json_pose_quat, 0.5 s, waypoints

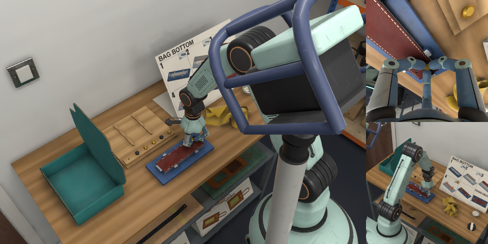R 419 4 34, -1 0 -100, 34 -94 0, 10, tips 0 -13 132, 12 6 132, -12 7 132. Base. Camera -162 612 1095, 48 -46 -75, -69 -73 0
{"arm": {"position": [0.419, 0.004, 0.034], "rotation": [0.000, -0.985, -0.175, 0.005], "gripper": 0.010, "thumb": [0.000, -0.013, 0.132], "index": [0.012, 0.006, 0.132], "middle": [-0.012, 0.007, 0.132]}, "base": [0.000, 0.000, 0.000]}

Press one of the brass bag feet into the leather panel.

{"arm": {"gripper": 0.020, "thumb": [0.000, -0.018, 0.132], "index": [0.016, 0.009, 0.132], "middle": [-0.016, 0.010, 0.132]}}
